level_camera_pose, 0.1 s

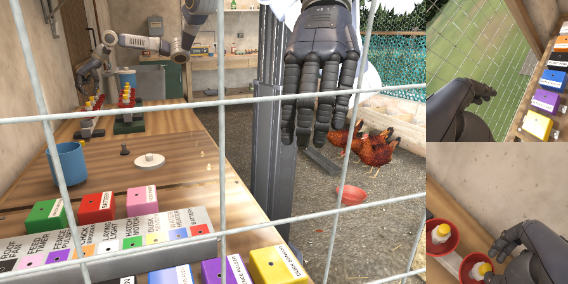R -528 232 1169, 0 100 0, -91 0 -42, 19, tips 15 30 124, 24 64 126, 6 64 125, -10 41 63, -22 39 59. L 108 111 342, 0 100 0, 37 0 93, 96, tips 15 12 123, 21 -106 124, 4 -106 125, -13 -107 122, -28 -104 102. Base. Camera 1221, -1 38 93, 100 2 0
R368558542500600500409500458019t500500500i500500500m500500500r500500500l500500500 L527528335500600500537500593096t500500500i500500500m500500500r500500500l500500500 B500500500

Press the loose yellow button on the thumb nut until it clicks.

R364558541500600499409500458019r500500501l501500501
